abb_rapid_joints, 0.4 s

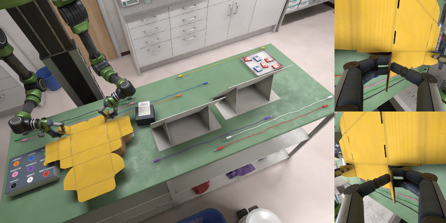R joints 14 -9 111 78 -92 92, 456 -113 110, 25 57 -78, -6 -80 -60, 0, tips 0 -7 129, 12 9 130, -12 9 127. L joints 18 -1 103 80 -104 89, 470 147 109, 17 -60 -78, -5 -80 60, 0, tips 0 8 129, 12 -9 130, -12 -8 130. Torso joints 694. Base. Camera 1289 301 1078, -57 17 -81, 41 91 -9
T_ROB_R: MoveAbsJ [13.5,-8.7,110.5,77.9,-92.4,91.7], vmax, fine, tool0;
T_ROB_R: g_MoveTo 0.0;
T_ROB_R: Set_thumb [0.0,-7.0,128.7];
T_ROB_R: Set_index [11.5,9.2,130.4];
T_ROB_R: Set_middle [-11.5,9.4,127.5];
T_ROB_L: MoveAbsJ [18.3,-1.3,103.0,80.1,-104.4,89.2], vmax, fine, tool0;
T_ROB_L: g_MoveTo 0.0;
T_ROB_L: Set_thumb [0.0,7.5,128.6];
T_ROB_L: Set_index [11.5,-8.5,130.1];
T_ROB_L: Set_middle [-11.5,-8.3,130.3];
Set_torso [694.0];
Set_base [0.0,0.0,0.0];

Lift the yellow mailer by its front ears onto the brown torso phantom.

T_ROB_R: MoveAbsJ [14.3,-8.5,109.8,79.1,-93.7,90.7], vmax, fine, tool0;
T_ROB_R: g_MoveTo 22.9;
T_ROB_R: Set_thumb [0.0,-24.5,128.7];
T_ROB_R: Set_index [11.5,23.1,130.7];
T_ROB_R: Set_middle [-11.5,24.0,129.5];
T_ROB_L: MoveAbsJ [18.8,-1.2,102.3,81.3,-104.6,88.9], vmax, fine, tool0;
T_ROB_L: g_MoveTo 21.1;
T_ROB_L: Set_thumb [0.0,23.2,128.4];
T_ROB_L: Set_index [11.5,-22.1,129.9];
T_ROB_L: Set_middle [-11.5,-21.8,130.1];
